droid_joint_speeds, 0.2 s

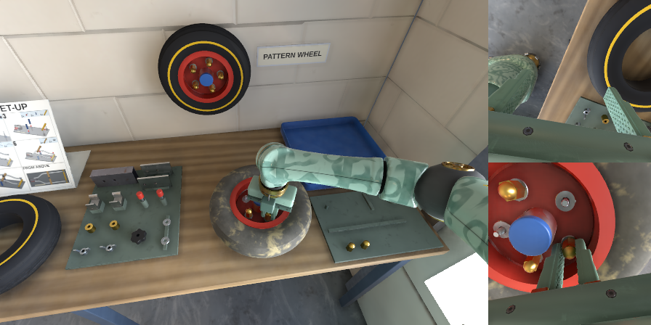R joints 60 29 -83 90 90 -97 121, 438 -130 101, 1 0 -100, -48 -88 0, 17. L joints 92 93 -110 99 -117 83 82, 317 553 201, -1 0 -100, 98 18 -1, 96. Torso joints 458. Base. Head -9 47. Camera 110 -12 675, 67 -10 -73, -15 -99 0

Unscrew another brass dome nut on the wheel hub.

[0.01, -0.03, 0.00, -0.05, 0.06, -0.05, -2.24, 0.90, 0.00, 0.00, 0.00, 0.00, 0.00, 0.00, 0.00, 0.13, 0.000, 0.000, 0.000, 0.00, 0.00, 0.00]
